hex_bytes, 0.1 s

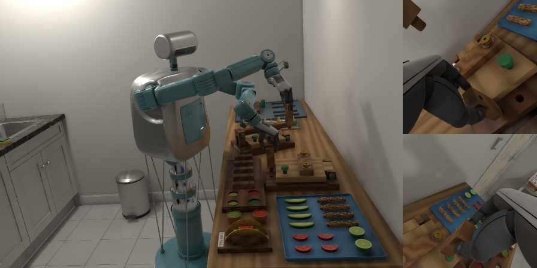R 317 397 1451, 17 99 3, 19 0 -98, 17, tips 15 24 124, 15 67 125, 7 45 62. L 239 597 1487, -1 100 0, -99 -1 17, 17, tips 15 -25 124, 15 -68 125, 7 -45 63. Base. Camera 734, -3 31 95, 99 11 0

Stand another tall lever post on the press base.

800800800800800800FB8800800800800800800800800800808803821800800800FCF800800800800800800800800800800800800
